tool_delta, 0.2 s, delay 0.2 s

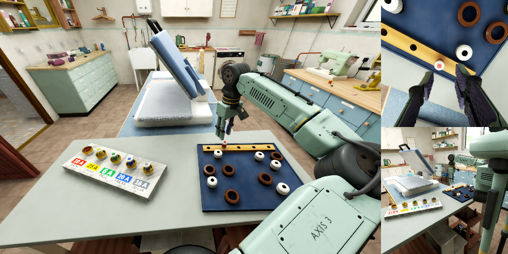R 147 381 466, -1 100 0, -87 -1 -49, 36. Base. Camera 503, 0 60 80, 100 0 0

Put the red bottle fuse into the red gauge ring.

R504490531501500500500 B500500500
